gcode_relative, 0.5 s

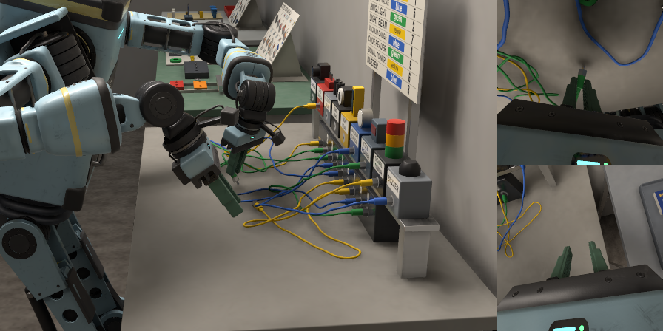R 344 -519 192, 56 0 -83, 1 -100 1, 33. L 381 50 48, -25 23 -94, -69 -72 1, 13. Base. Camera 276 -1615 649, 8 94 -33, 100 -8 0

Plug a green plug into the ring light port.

T2 G91 G1 X0.6 Y1.4 Z0.6 A-4.7 B-5.0 C0.2 S0.0
